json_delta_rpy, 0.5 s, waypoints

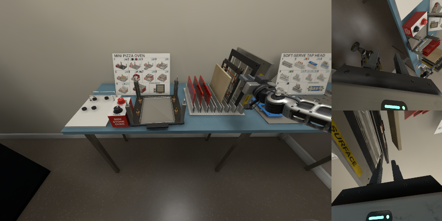R 582 -475 1100, 99 -14 0, 14 99 0, 26. L 323 415 1135, 31 -40 -86, 48 -72 50, 43. Base. Head -8 42. Camera 123 -12 1345, 74 -10 -67, -14 -99 0

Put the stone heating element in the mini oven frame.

{"right": {"position": {"x": 56.6, "y": -7.4, "z": -0.5}, "rotation": {"roll": -0.5, "pitch": 0.1, "yaw": 0.0}}, "base": {"forward": 0.2, "left": 0.0, "turn_left": 0.0}, "head": {"pan": 0.1, "tilt": -0.2}}
